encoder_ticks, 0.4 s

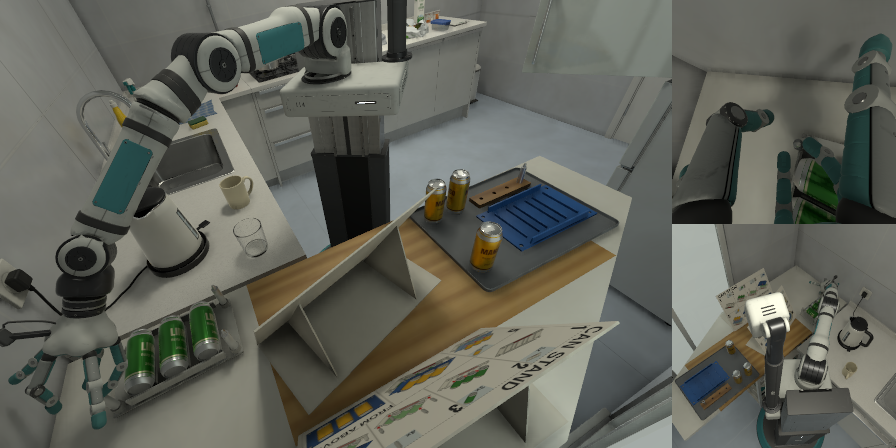R joints 20 79 45 35 18 135, 893 -259 119, 66 -5 -75, -75 6 -66, 50, tips 0 -33 147, 110 -36 132, 19 27 147, -19 27 147, -113 -37 129. Torso joints 871. Camera 942 301 637, -69 -28 -67, -26 96 -13
2278,2948,2564,2442,2254,3585,50,0,-33,147,110,-36,132,19,27,147,-19,27,147,-113,-37,129,871

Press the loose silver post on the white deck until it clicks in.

2277,2896,2598,2313,2309,3715,50,0,-33,147,113,-36,129,19,27,147,-19,27,146,-112,-37,129,871
